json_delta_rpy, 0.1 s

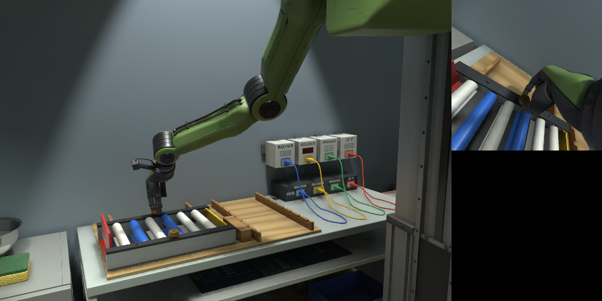R 379 -575 78, 0 0 -100, 14 -99 0, 9, tips 10 31 125, 20 65 126, 7 45 70, -10 41 62. Base. Camera 438 504 437, -24 -95 -18, -97 25 -3

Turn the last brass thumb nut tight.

{"arm": {"grip": 0.00, "thumb": {"thumb_x": 1.1, "thumb_y": 1.0, "thumb_z": 0.3}}}
